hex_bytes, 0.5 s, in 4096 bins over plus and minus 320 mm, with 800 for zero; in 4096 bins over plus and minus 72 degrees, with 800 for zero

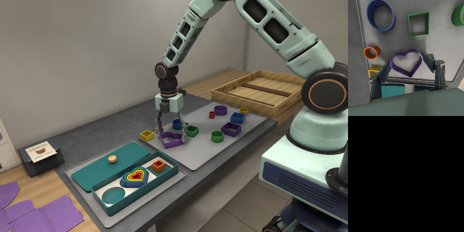R -37 503 831, 1 100 0, 90 -1 -43, 98. Base. Camera 535, -2 44 90, 100 6 0

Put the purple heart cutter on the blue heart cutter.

7F27FD71E7F97FF7D65CD800800800
